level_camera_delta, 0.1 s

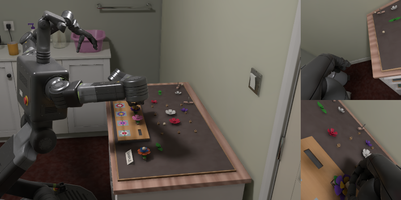R -61 824 1629, 2 100 2, 89 -2 45, 0, tips 17 39 102, 20 52 103, 6 43 74, -10 41 66, -21 39 59. L -372 629 2008, 0 100 0, -84 0 -54, 96, tips 15 12 123, 21 -106 124, 4 -106 125, -13 -107 122, -28 -104 102. Base. Camera 893, 1 43 90, 100 -2 0

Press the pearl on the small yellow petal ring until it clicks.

R498509498498500502500t506529480i506475482m500500497r500500497l500500497 L502500501 B500500500
